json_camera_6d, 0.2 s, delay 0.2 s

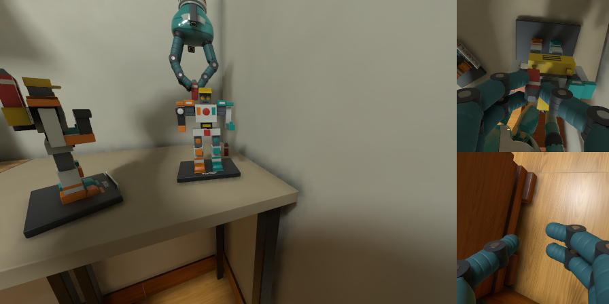R 171 744 -161, -17 92 -35, -57 20 80, 25, tips 0 -22 145, 12 21 147, -12 21 147. L -77 -157 345, 1 100 9, 97 -3 24, 9, tips 0 13 145, 12 -12 147, -12 -13 146. Base. Head 16 17. Camera 938, 0 -96 -29
{"right": {"position": [0.171, 0.744, -0.161], "rotation": [-0.806, -0.330, -0.492, -0.568, 0.196, 0.799], "gripper": 0.025, "thumb": [0.000, -0.022, 0.145], "index": [0.012, 0.021, 0.147], "middle": [-0.012, 0.021, 0.147]}, "left": {"position": [-0.077, -0.157, 0.345], "rotation": [-0.245, -0.084, 0.966, 0.969, -0.027, 0.244], "gripper": 0.009, "thumb": [0.000, 0.013, 0.145], "index": [0.012, -0.012, 0.147], "middle": [-0.012, -0.013, 0.146]}, "base": [0.000, 0.000, 0.000], "head": [0.283, 0.299]}

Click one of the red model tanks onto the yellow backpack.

{"right": {"position": [0.171, 0.744, -0.161], "rotation": [-0.805, -0.330, -0.492, -0.569, 0.196, 0.799], "gripper": 0.026, "thumb": [0.000, -0.021, 0.146], "index": [0.012, 0.021, 0.147], "middle": [-0.012, 0.021, 0.147]}, "left": {"position": [-0.077, -0.152, 0.347], "rotation": [-0.251, -0.082, 0.964, 0.968, -0.039, 0.249], "gripper": 0.000, "thumb": [0.000, 0.009, 0.144], "index": [0.012, -0.007, 0.145], "middle": [-0.012, -0.010, 0.145]}, "base": [0.000, 0.000, 0.000], "head": [0.282, 0.300]}
